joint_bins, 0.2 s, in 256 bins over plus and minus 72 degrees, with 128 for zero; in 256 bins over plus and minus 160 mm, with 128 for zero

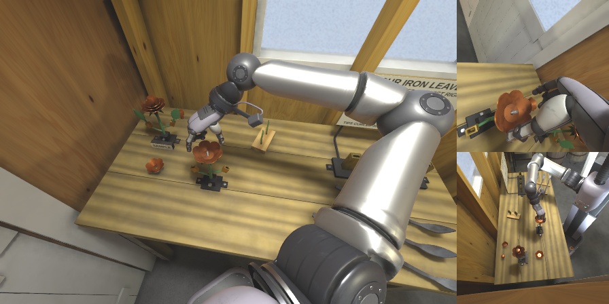R joints 139 69 51 115 -49 -61 -43, 414 -148 1065, 1 1 -100, 22 98 1, 50, tips 13 -4 105, 13 81 105, 5 37 62, -8 34 55. Torso joints 779. Base. Head -31 53. Camera 115 -40 1444, 52 -31 -80, -51 -86 0

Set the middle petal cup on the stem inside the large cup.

131 122 126 128 123 136 147 132 128 131 128 128 124 128 128 128 127 128 128 128 128 128 128 128 128 128
